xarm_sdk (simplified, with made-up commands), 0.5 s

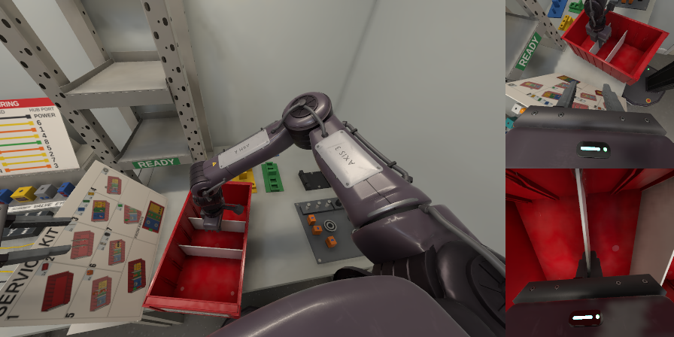R 454 -39 34, 0 0 -100, -88 48 0, 3. L 421 260 308, 22 -60 -77, -97 -7 -23, 50. Base. Head -24 45. Camera 130 -31 648, 64 -29 -71, -41 -91 0
right.set_servo_cartesian([454.1, -38.8, 34.1, -179.9, 0.0, -118.5])
right.set_gripper_position(20)
left.set_servo_cartesian([421.5, 260.5, 308.0, -163.6, -37.0, -96.2])
left.set_gripper_position(385)
base.move(0.0, 0.0, 0.0)
head.move(-24.3, 45.1)

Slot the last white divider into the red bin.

right.set_servo_cartesian([453.8, -38.4, 31.5, -179.9, 0.0, -118.5])
right.set_gripper_position(174)
left.set_servo_cartesian([421.7, 260.6, 307.9, -163.5, -37.0, -96.2])
base.move(0.1, 0.1, 0.0)
head.move(-24.2, 45.1)
